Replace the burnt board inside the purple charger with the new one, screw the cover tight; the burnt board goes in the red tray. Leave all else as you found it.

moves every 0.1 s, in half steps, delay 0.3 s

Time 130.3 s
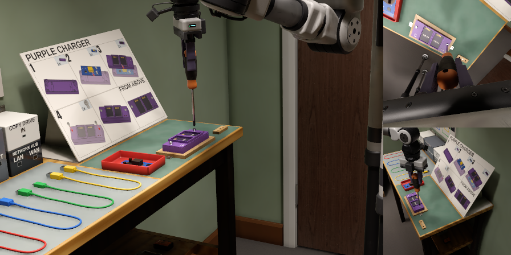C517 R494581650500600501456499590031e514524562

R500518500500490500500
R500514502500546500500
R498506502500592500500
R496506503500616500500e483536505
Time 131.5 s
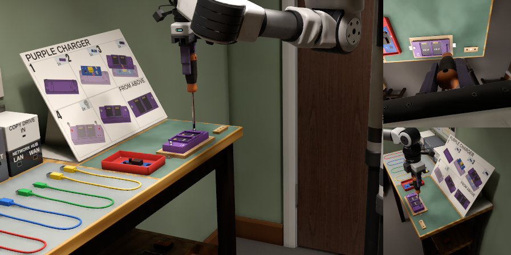C517 R493583652500600501553499585031e508539563

R504500501500624500500e498500502
R504500499500624500500e500494502
R504498499500622500500
R504498499500620502500e502492500
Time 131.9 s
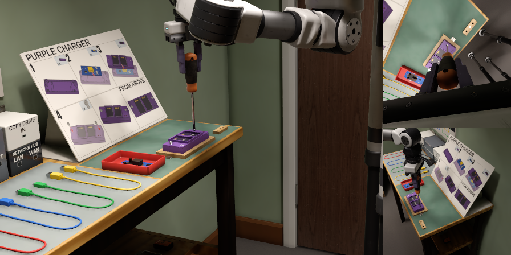C517 R494583652501600500600499503031e507539564

R504500497500620502500e500500502
R505502495498622502500e506490497
R503504495500622502500e504500497
R501504496500622500500e500510498
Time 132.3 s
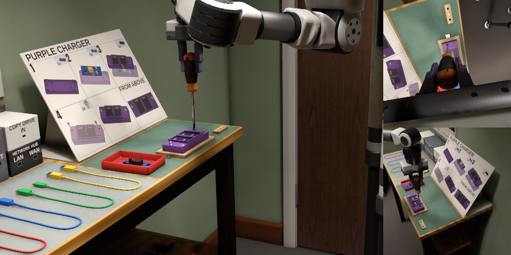C517 R495583652500600500574500433031e508538564

R501506496498622500500e501502496
R501506496498622500500
R499506496500612500500e507494493
R500506498500572500500e509484494
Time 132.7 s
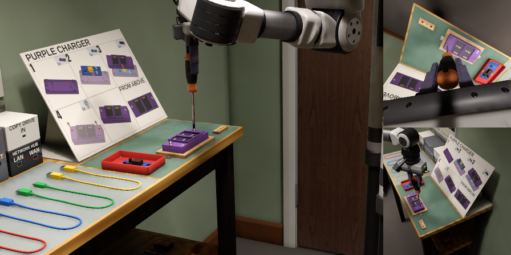C517 R495583651500600500496500400031e508539563

R500506498500530500500
hold
hold
R500494500500490498500
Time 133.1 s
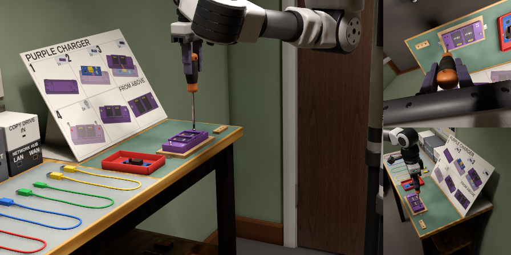C517 R496583651499600500436499423031e509537562

R500484502500476498500
R499482504500438500500
R501490504500400500500
R499498504500380500500e518444501
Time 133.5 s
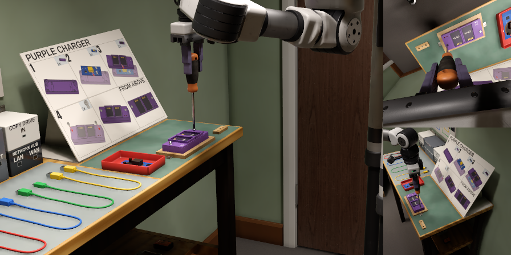C517 R495582651499600500439499420031e509536563

R499500504500376500500
R497500505500376500500e509468505
R497498505502376500500e503488504
R496500503502376500500e496506503
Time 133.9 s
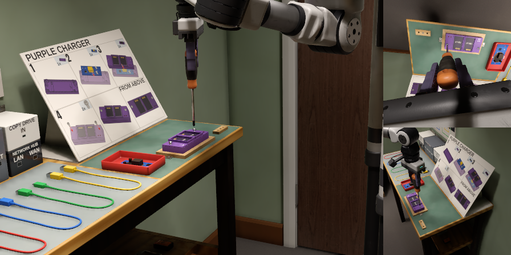C517 R495581651499600499505499400031e513525563

R496500501500376498500e496504503
R496500501500376498500e496506503
R494500501500376500500e500496502
R496500499500376500500e502500498
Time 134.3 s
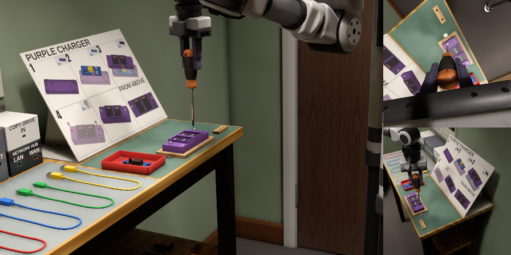C517 R495581652500600500581500441031e512525564

R495498497500376500500e499508496
R495500497500376500500e503502495
R497500496500376500500e504500497
R499500496500376498500e506494497
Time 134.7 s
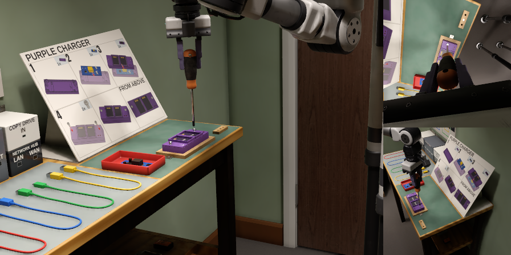C517 R494581652501600500597499525031e512525564

R499500496500376500500e505498495
R499500494500376500500e507494495
R501498494500376500500e503506493
R503498495500376498500e503500495
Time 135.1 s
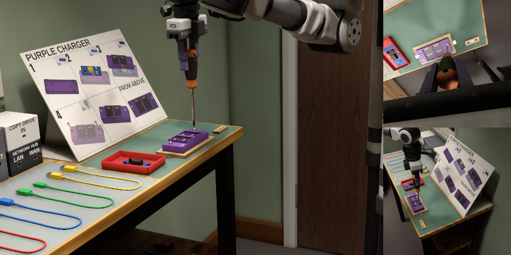C517 R493581651501600501531499595031e513524563

R504500497500378498500e499508496
R502502498500396498500
R502506498500420500500e508486499
R502512498500454500500
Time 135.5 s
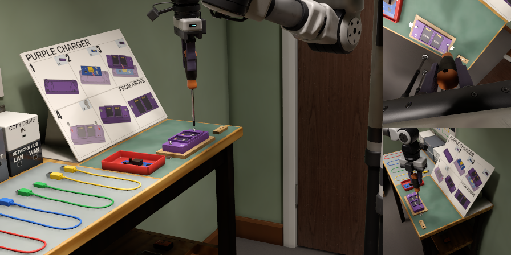C517 R493581650500600501456499590031e514525562

R502518500500490500500
R498514502500544500500
R498506502500592500500
R496506503500618500500
